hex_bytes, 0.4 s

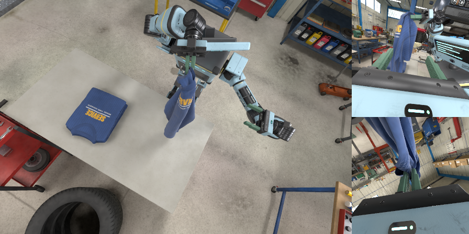R 135 534 410, -6 27 -96, 96 -23 -13, 7. L 446 680 319, -94 -16 32, 32 0 95, 84. Base. Camera 2043, 14 91 38, 99 -15 0

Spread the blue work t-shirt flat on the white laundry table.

8887537D98EB8D4A76EEA7718348CA81F8008053B9800800800
